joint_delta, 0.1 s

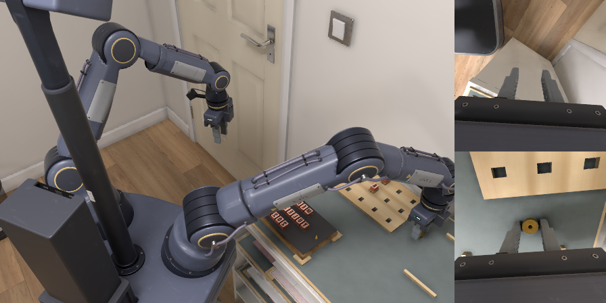R joints 54 46 0 58 -14 60 -108, 386 -670 24, 0 0 -100, 87 -50 0, 31. L joints -39 50 -13 86 -8 54 124, 470 -32 109, 0 -1 -100, 100 -3 0, 36. Torso joints 503. Base. Camera -423 -508 984, 65 33 -68, 41 -91 -5

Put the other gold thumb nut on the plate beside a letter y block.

R500500500500500499500469 B500500500
